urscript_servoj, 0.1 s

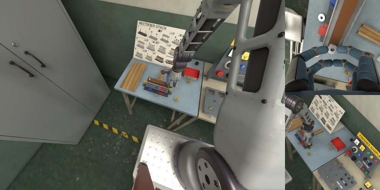R joints -18 42 120 0 18 -1, 640 146 921, 0 0 -100, 94 33 0, 17, tips 18 -16 130, 18 17 131, -18 7 126, -18 -7 126. Torso joints 548. Camera 187 210 1502, 46 15 -88, 31 -95 0
servoj([-0.3166, 0.7337, 2.0917, -0.0007, 0.3148, -0.0241])
rq_move(220)
set_thumb([0.018, -0.016, 0.130])
set_index([0.018, 0.017, 0.131])
set_middle([-0.018, 0.007, 0.126])
set_ring([-0.018, -0.007, 0.126])
set_torso([0.548])

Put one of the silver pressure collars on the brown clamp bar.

servoj([-0.3165, 0.7464, 2.0896, -0.0003, 0.3042, -0.0247])
rq_move(250)
set_thumb([0.018, -0.010, 0.127])
set_index([0.018, 0.006, 0.125])
set_middle([-0.018, 0.006, 0.126])
set_ring([-0.018, -0.006, 0.126])
